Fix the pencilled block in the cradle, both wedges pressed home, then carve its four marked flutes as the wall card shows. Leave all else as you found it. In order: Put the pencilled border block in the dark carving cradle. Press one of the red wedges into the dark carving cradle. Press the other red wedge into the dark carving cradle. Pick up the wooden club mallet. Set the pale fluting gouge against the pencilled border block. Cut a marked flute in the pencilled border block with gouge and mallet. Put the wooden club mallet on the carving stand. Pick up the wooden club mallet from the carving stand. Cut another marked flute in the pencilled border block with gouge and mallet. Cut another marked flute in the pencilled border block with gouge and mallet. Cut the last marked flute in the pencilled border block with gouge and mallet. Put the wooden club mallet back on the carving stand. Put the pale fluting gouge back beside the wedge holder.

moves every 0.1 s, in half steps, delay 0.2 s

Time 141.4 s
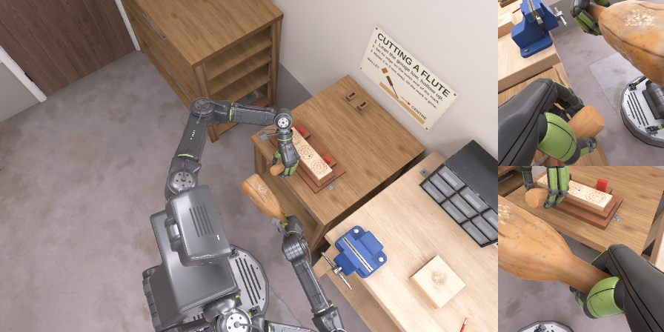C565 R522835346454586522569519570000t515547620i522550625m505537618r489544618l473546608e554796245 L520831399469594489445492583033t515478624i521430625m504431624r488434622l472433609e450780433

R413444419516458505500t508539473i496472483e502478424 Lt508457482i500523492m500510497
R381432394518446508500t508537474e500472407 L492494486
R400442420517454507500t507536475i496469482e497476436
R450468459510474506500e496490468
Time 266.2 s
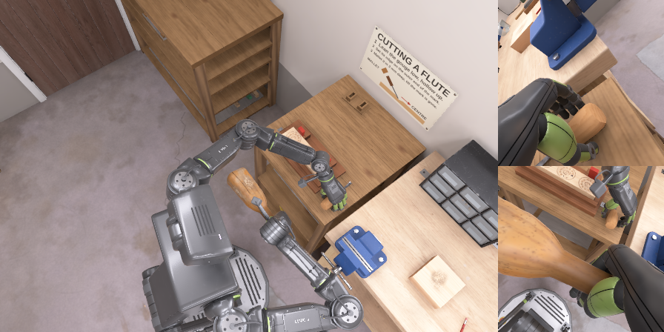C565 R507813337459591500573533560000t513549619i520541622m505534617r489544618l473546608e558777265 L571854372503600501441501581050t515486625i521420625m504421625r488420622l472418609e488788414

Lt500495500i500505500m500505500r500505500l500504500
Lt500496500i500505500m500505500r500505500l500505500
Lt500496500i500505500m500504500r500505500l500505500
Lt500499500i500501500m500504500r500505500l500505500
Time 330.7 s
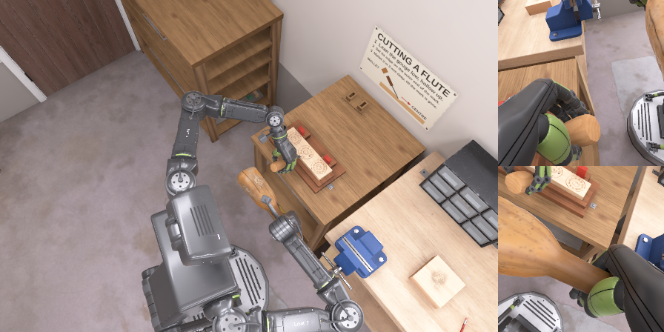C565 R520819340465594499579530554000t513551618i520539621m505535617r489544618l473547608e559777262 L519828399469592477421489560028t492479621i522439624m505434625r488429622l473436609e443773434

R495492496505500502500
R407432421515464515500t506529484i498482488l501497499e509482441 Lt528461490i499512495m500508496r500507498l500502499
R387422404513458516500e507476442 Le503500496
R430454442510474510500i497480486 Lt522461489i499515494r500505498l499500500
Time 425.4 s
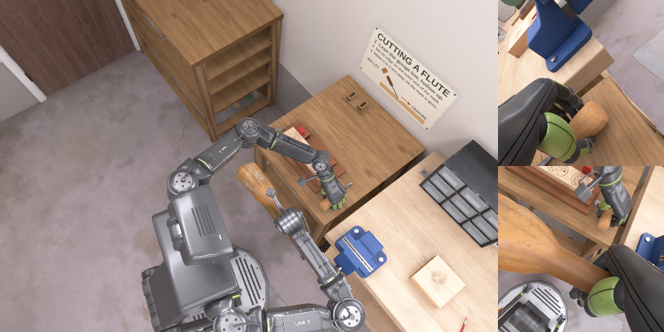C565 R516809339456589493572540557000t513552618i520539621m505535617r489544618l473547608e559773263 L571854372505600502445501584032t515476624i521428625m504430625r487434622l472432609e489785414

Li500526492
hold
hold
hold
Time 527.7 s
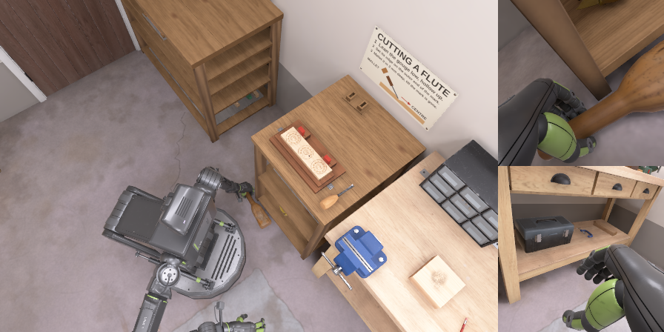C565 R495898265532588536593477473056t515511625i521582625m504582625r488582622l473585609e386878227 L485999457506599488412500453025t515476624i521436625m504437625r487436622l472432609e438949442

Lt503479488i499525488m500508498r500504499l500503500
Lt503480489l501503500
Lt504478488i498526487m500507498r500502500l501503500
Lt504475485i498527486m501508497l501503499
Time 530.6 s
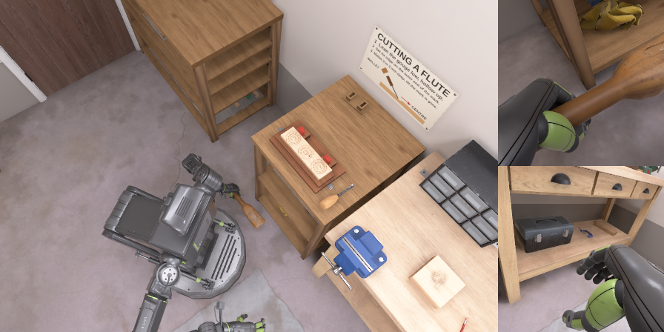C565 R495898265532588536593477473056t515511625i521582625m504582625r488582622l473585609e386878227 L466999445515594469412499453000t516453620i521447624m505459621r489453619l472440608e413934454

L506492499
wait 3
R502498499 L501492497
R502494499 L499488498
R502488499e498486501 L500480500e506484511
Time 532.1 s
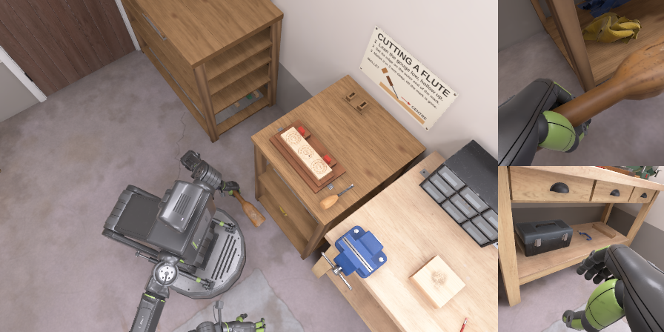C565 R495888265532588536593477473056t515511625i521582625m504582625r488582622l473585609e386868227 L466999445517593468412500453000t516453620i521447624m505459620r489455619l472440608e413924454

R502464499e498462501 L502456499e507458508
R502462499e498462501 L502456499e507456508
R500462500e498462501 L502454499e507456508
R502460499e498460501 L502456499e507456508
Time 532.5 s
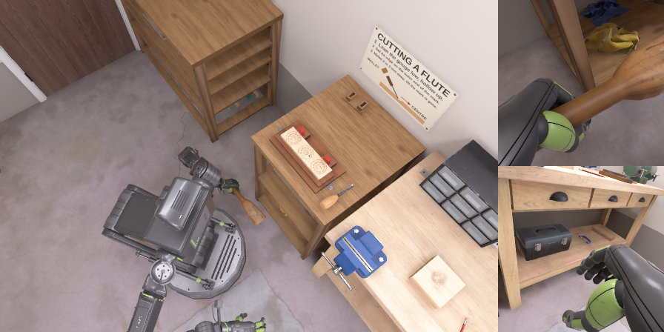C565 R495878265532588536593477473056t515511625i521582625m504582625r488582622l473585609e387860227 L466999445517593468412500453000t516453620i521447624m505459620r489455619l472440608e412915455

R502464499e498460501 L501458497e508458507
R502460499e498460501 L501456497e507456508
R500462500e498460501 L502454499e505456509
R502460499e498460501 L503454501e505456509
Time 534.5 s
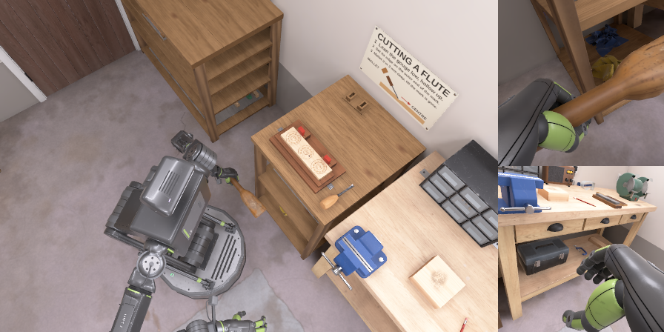C565 R495838265532588536593477473056t515511625i521582625m504582625r488582622l473585609e387819227 L466988445518593467412500453000t516453620i521447624m505459620r489456619l472440608e412874454

R502466499e498464501 L502460499e507460508
R503466501e498464501 L502460499e507460508
R502464499e498464501 L502458499e505458509
R502464499e498466501 L502458499e504458507
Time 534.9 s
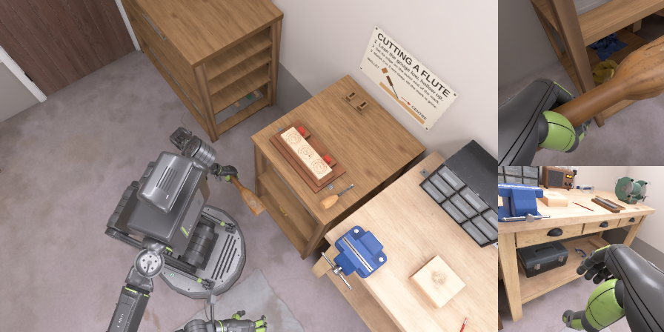C565 R495830265532588536593477473056t515511625i521582625m504582625r488582622l473585609e387812227 L466981445518593467412500453000t516453620i521447624m505459620r489456619l472440608e412866454

R502464499e500466500 L502460499e504458507
R502466499e500466500 L502460499e505460509
R502468499e498466501 L502462499e507462508
R502468499e498466501 L502462499e507460508
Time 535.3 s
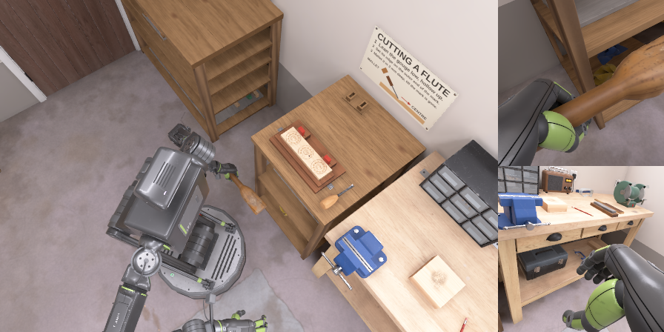C565 R495822265532588536593477473056t515511625i521582625m504582625r488582622l473585609e387804227 L466973445517593467412500453000t516453620i521447624m505459620r489456619l472440608e412859454

R502468499e498466501 L501462497e507460508
R502466499e500468500 L501460497e504460507
R502466499e500466500 L502460499e504460507
R501468502e500466500 L502460499e507460508
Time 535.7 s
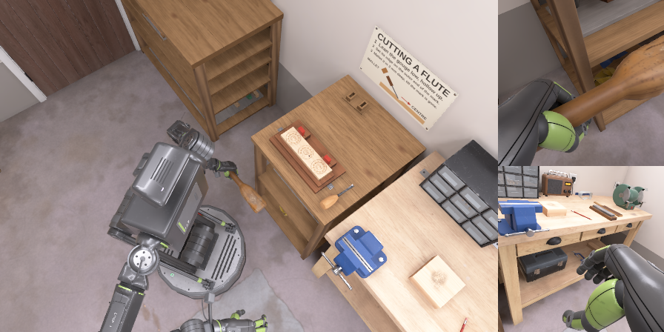C565 R495815265532588536593477473056t515511625i521582625m504582625r488582622l473585609e387797227 L466966445518593467412500453000t516453620i521447624m505459620r489456619l472440608e412852455

R503464501e498466501 L502460499e507460508
R502466499e500466500 L502460499e506460506
R502464499e500464500 L502460499e506458506
R502466499e498464501 L502460499e507458508
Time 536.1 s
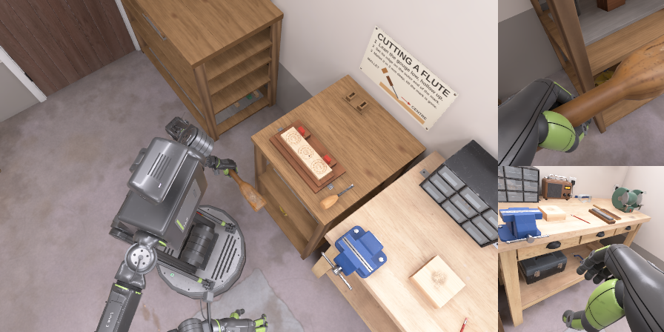C565 R495808265532588536593477473056t515511625i521582625m504582625r488582622l473585609e387790227 L466959445518593467412500453000t516453620i521447624m505459620r489456619l472440608e412845455

R502468499e498464501 L502462499e508460507
R502474499e496464502 L502468499e512466505
R502482499e498470501 L502476499e514472504
R502486499e498484501 L504482498e513484502
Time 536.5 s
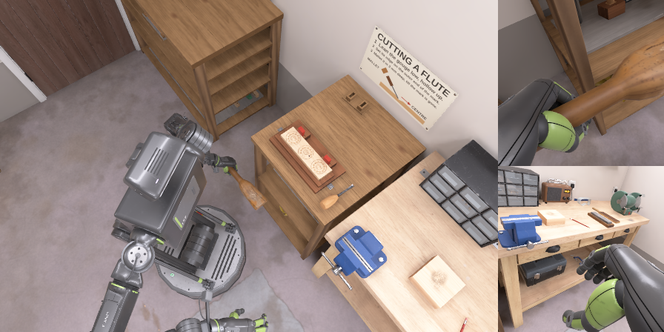C565 R495801265532588536593477473056t515511625i521582625m504582625r488582622l473585609e386782227 L466952445518593467412500453000t516453620i521447624m505459620r489456619l472440608e412837454

Le507492505
Le504496507
L500492500496500497500e502496508
Le504494507
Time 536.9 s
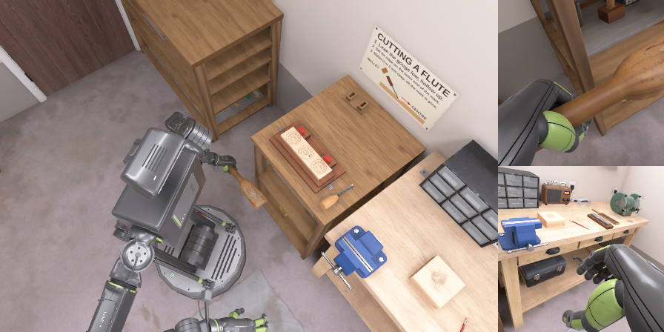C565 R495798265532588536593477473056t515511625i521582625m504582625r488582622l473585609e386778227 L466949445518593467412500453000t516453620i521447624m505459620r489456619l472440608e414834454

Le506496506
Le506498506
Le504498507
R502498499 Le505496509
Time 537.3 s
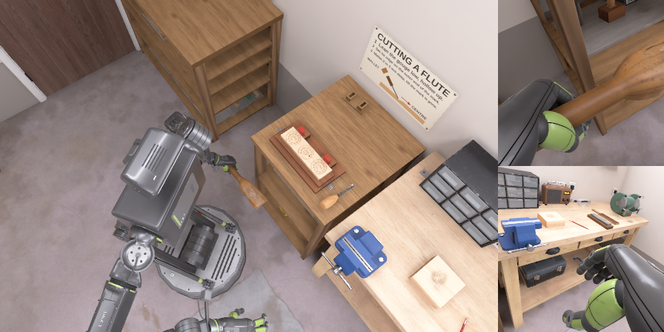C565 R495798265532588536593477473056t515511625i521582625m504582625r488582622l473585609e386778227 L466949445517593468412500453000t516453620i521447624m505459620r489456619l472440608e414834454

R502488499e502490499 L502482499e503484510
R502472499e502474499 L502466499e502466508
R502456499e502462499 L502450499e500454509
R502452499e502460499 L501446497e499448510
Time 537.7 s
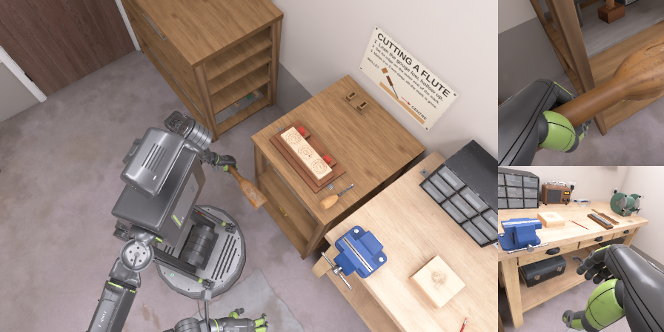C565 R495796265532588536593477473056t515511625i521582625m504582625r488582622l473585609e386777227 L466947445517593468412500453000t516453620i521447624m505459620r489456619l472440608e413833454

R503456501e502462499 L502450499e500452509
R503468501e500462500 L502462499e510462506
R502486499e498472501 L502480499e515476503
R502496499 Le515494503
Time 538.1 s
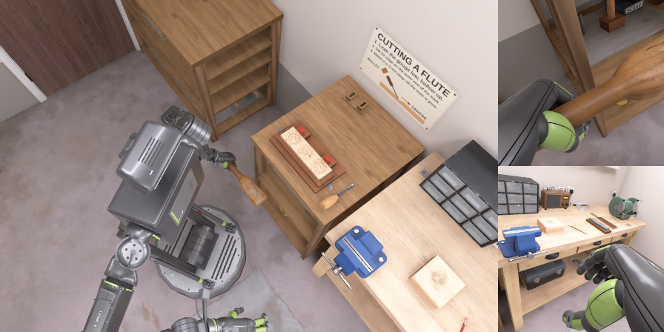C565 R495787265532588536593477473056t515511625i521582625m504582625r488582622l473585609e386769227 L466938445517593468412500453000t516453620i521447624m505459620r489456619l472440608e412824454

L502494499e507498505
Le504496507
Le504496507
hold
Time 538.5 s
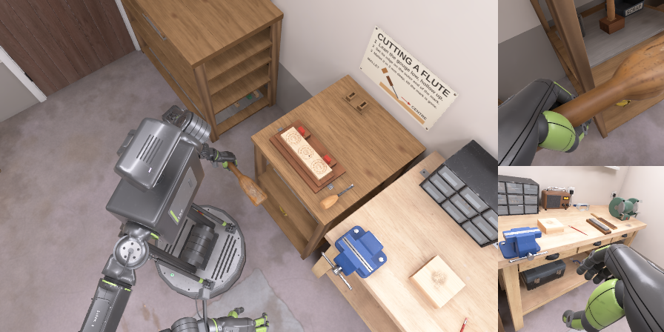C565 R495786265532588536593477473056t515511625i521582625m504582625r488582622l473585609e386765227 L466937445517593468412500453000t516453620i521447624m505459620r489456619l472440608e414822454

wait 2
Le510496510
Le522494520
L504492498e533492528
L504492500495500496500e537492530
Le541494530
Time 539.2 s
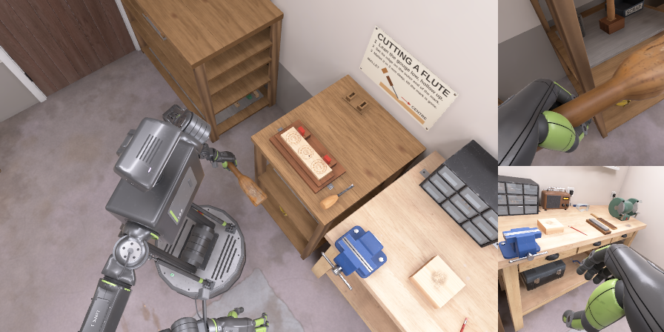C565 R495786265532588536593477473056t515511625i521582625m504582625r488582622l473585609e386765227 L466937445517593468412500453000t516453620i521447624m505459620r489456619l472440608e415822455

Le544496526
Le544496522
Le546498518
L504494498e545498517
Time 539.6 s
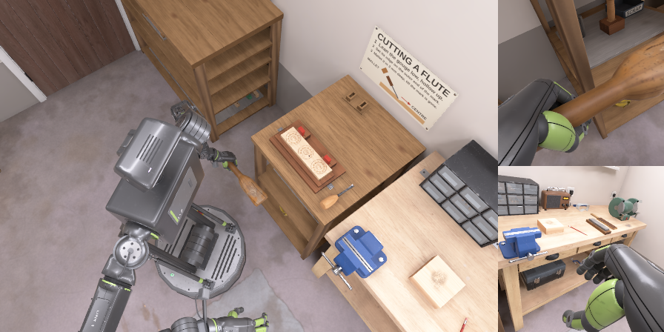C565 R495786265532588536593477473056t515511625i521582625m504582625r488582622l473585609e386765227 L466937445517593467412500453000t516453620i521447624m505459620r489456619l472440608e423821460

Le545500512
Le544500510
Le542502507
L501494497e540502503
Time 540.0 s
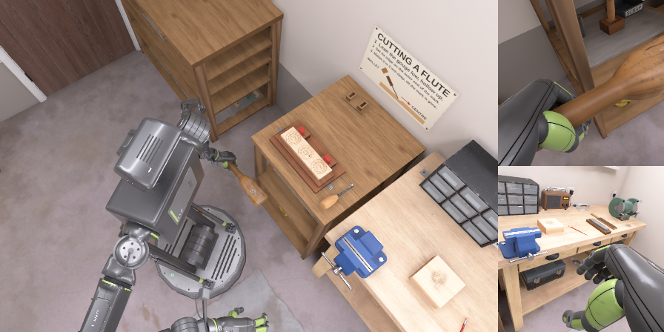C565 R495786265532588536593477473056t515511625i521582625m504582625r488582622l473585609e386765227 L466937445517593468412500453000t516453620i521447624m505459620r489456619l472440608e432820463

Le539504501
Le540504499
Le538504495
L503494496e537506493
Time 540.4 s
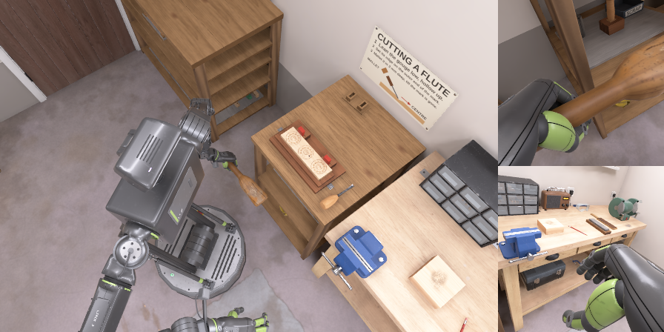C565 R495786265532588536593477473056t515511625i521582625m504582625r488582622l473585609e386765227 L466937445517593468412500453000t516453620i521447624m505459620r489456619l472440608e441821464

Le536506492
Le534506491
Le532508487
Le533508485
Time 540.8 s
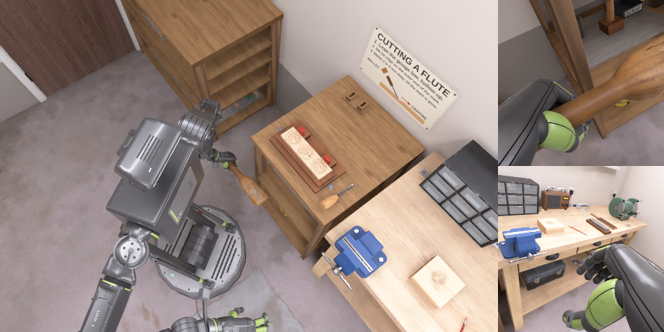C565 R495786265532588536593477473056t515511625i521582625m504582625r488582622l473585609e386765227 L466937445517593468412500453000t516453620i521447624m505459620r489456619l472440608e450822463

L501494497494500494500e532508483
L501490502493502495500e524504489
L499482507494506497500
L497466520495512498500
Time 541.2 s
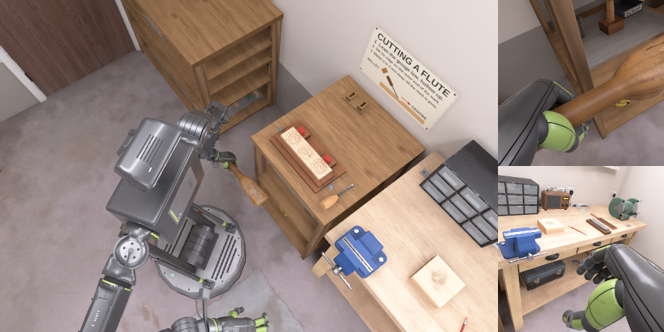C565 R495786265532588536593477473056t515511625i521582625m504582625r488582622l473585609e386765227 L466937445517593468412500453000t516453620i521447624m505459620r489456619l472440608e457824460

L495450528493518499500
L494434540491526500500
L492426545491530500500
L492422548489530501500
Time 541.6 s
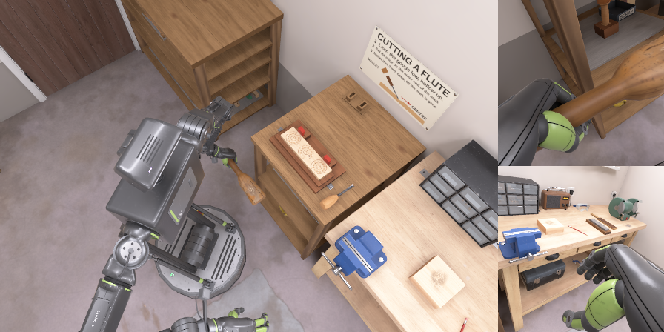C565 R495786265532588536593477473056t515511625i521582625m504582625r488582622l473585609e386765227 L465931449513593465408498460000t516453620i521447624m505459620r489456619l472440608e461819464

L492422545489530501500
L494422544489530501500
L492422545489530501500
L493420547488528504500
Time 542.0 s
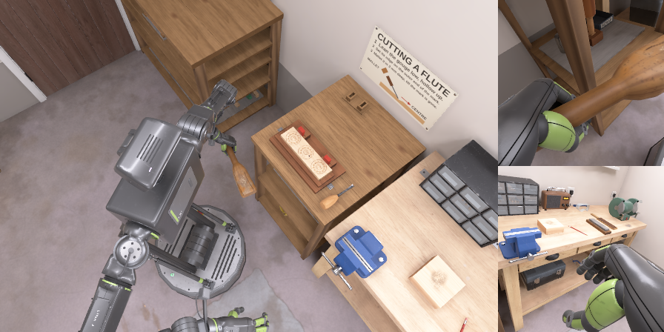C565 R495786265532588536593477473056t515511625i521582625m504582625r488582622l473585609e386765227 L463916459501592461402493481000t516453620i521447624m505459620r489456619l472440608e466803474

L496418548489524508500
L499416548491518512500
L502418546492514518500
L502418546493510520500
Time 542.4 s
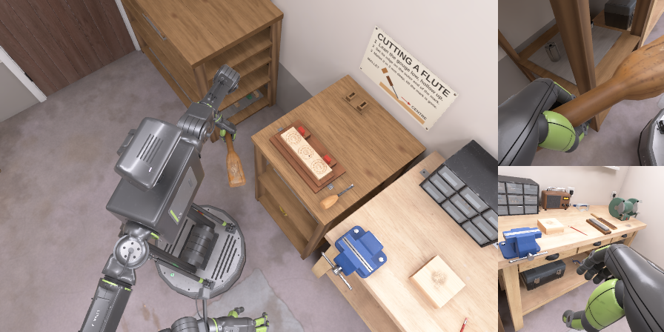C565 R495786265532588536593477473056t515511625i521582625m504582625r488582622l473585609e386765227 L462900468488590458401488502000t516453620i521447624m505459620r489456619l472440608e469787479

L504418546494508522500
L504418546494508522500i497535477r500501500
L506418545492506523500
L504416546492506523500
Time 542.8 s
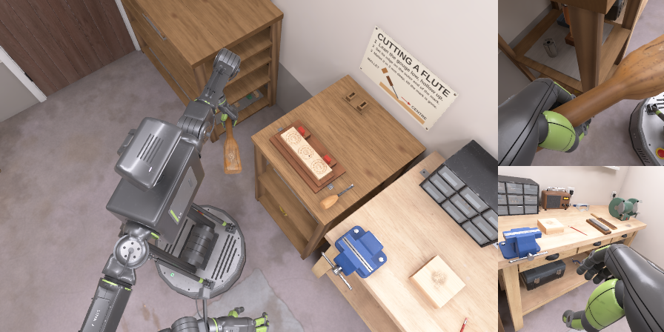C565 R495786265532588536593477473056t515511625i521582625m504582625r488582622l473585609e386765227 L461883479471586459404473510000t516453620i521447624m505459620r489456619l472440608e471768482

L503416544492506523500
L507418542494506522500e499446489
L512418539495502516500e499452489
L520420533497494506500e500452487
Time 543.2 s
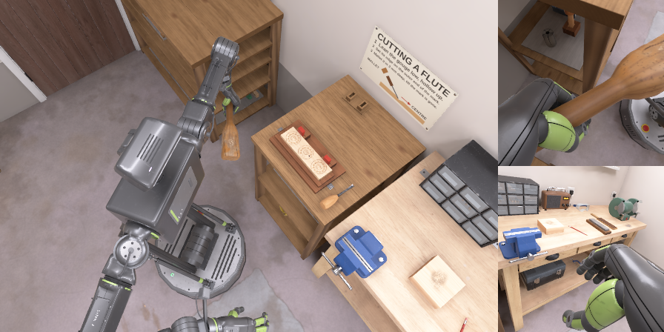C565 R495786265532588536593477473056t515511625i521582625m504582625r488582622l473585609e386765227 L462866489455580460411457514000t516453620i521447624m505459620r489457619l472440608e470754481

L527424524498486496500e496450484
L539424518501480486500e491448484
L546424514502476478500e483444482
L552422513505472475500e475438479
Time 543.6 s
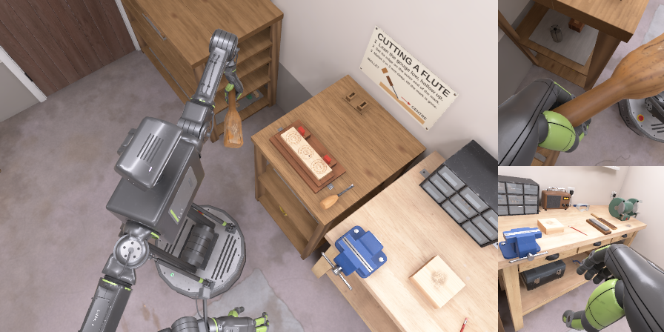C565 R495786265532588536593477473056t515511625i521582625m504582625r488582622l473585609e386765227 L466850497451578460413451510000t516453620i521447624m505460620r489457619l472440608e470742478

L551422511505470475500e472438477
L551420511505470475500e470440473
L551422511504472473500e470446473
L554422512505472472500e467450472
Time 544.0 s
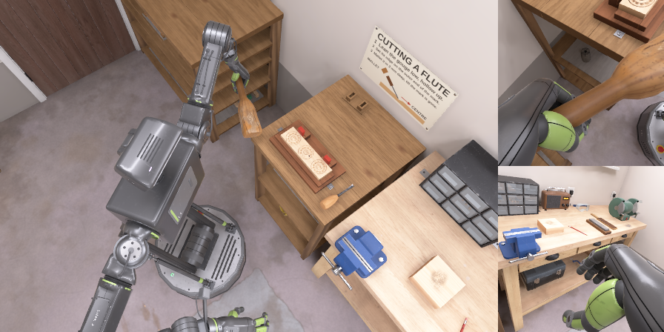C565 R495786265532588536593477473056t515511625i521582625m504582625r488582622l473585609e386765227 L477835500472587459407465489000t516453620i521447624m505460620r489457619l472440608e465728473

L551422511506472474500e463450470
L554426507505472475500e465454469
L556432504505472475500e470462473
L562450496501474477500e475474479
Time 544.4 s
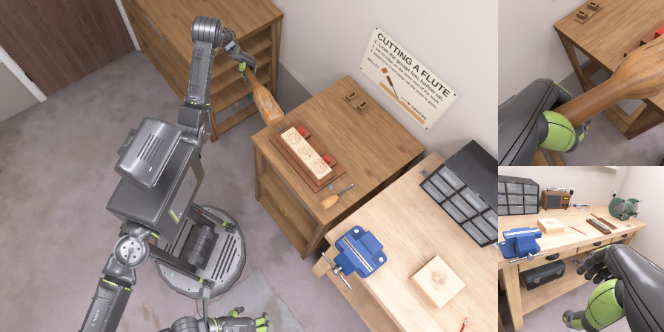C565 R495786265532588536593477473056t515511625i521582625m504582625r488582622l473585609e386765227 L489820503496593464407484467000t516453620i521447624m505460620r489457619l472440608e459716467

L568470486499476480500e480486488
L572490477496476484500e486496499
L573502472492478486500e479506511
L576508468492480489500e475518520
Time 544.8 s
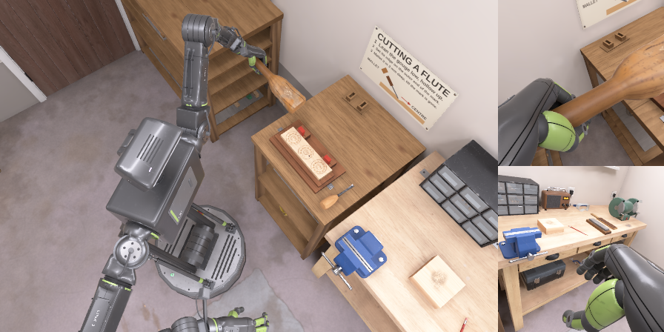C565 R495786265532588536593477473056t515511625i521582625m504582625r488582622l473585609e386766227 L504810503516594469414498449000t516453620i521447624m505460620r489457619l472440608e454710462

L580510468493478488500e465534532
L571508471493480488500e453546543
L551504477494486489500e436562550
L536502483494490489500e425582554
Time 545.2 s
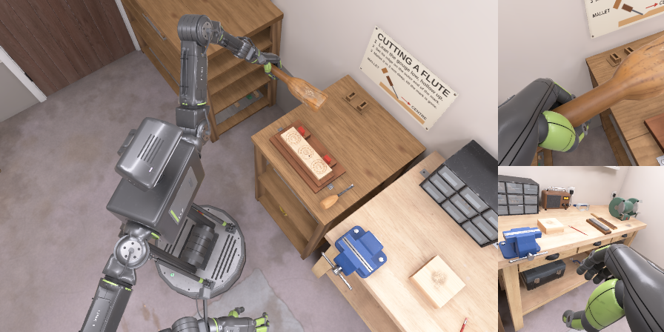C565 R495786265532588536593477473056t515511625i521582625m504582625r488582622l473585609e386766227 L521813497526592471423502436000t516453620i521447624m505460620r489457619l472440608e450713466

L532500483495490491500e434592549
L534500479493490492500e462582539
L553502476494486489500e494582535
L572506470493482488500e519586535
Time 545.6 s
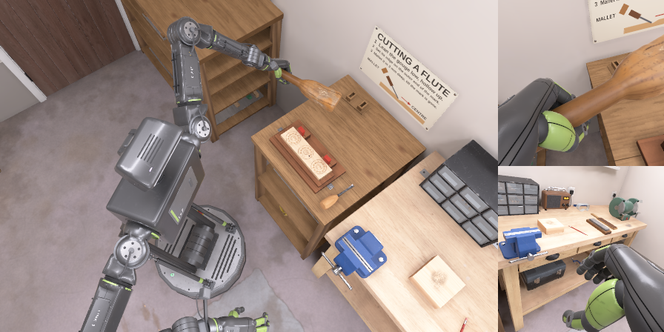C565 R495786265532588536593477473056t515511625i521582625m504582625r488582622l473585609e386765227 L530815493531591472429502429000t516453620i521448624m505460620r489457619l472440608e437729476

L584508462495478487500e539586531
L582504458495476487500
L575500450494478489500
L570496444495478491500
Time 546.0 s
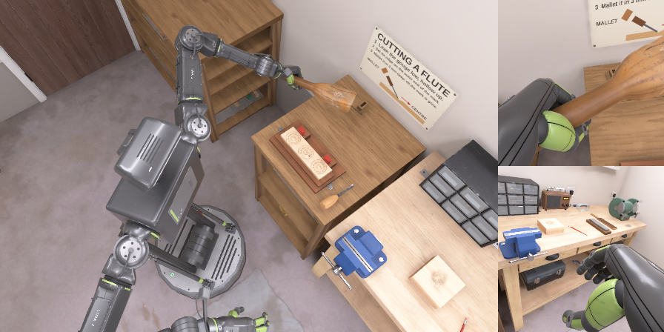C565 R495786265532588536593477473056t515511625i521582625m504582625r488582622l473585609e386765227 L545818487538589474439503421000t516453620i521448624m505460620r489457619l472440608e442745483

L566494437497478495500
L565492435497478495500
L562494435496478497500
L562494435496478497500
